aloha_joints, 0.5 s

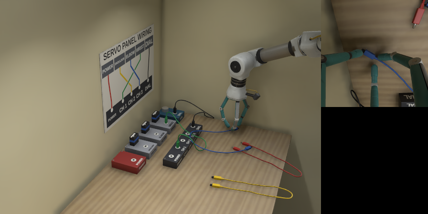R joints 2 120 -32 74 -47 59 105, 462 -716 783, 2 -8 -100, 73 68 -3, 31, tips 0 -35 199, 13 7 200, -13 8 200. Torso joints 169. Base. Camera 459 718 1587, 19 -87 -46, -98 -22 1
[0.042, 2.100, -0.554, 1.287, -0.817, 1.029, 1.826, 0.18, 0.000, -0.035, 0.199, 0.013, 0.007, 0.200, -0.013, 0.008, 0.200, 0.169, 0.000, 0.000, 0.000]

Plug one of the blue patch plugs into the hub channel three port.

[0.026, 2.084, -0.549, 1.284, -0.815, 1.014, 1.835, 0.18, 0.000, -0.035, 0.199, 0.013, 0.007, 0.200, -0.014, 0.008, 0.200, 0.169, 0.000, 0.000, 0.000]
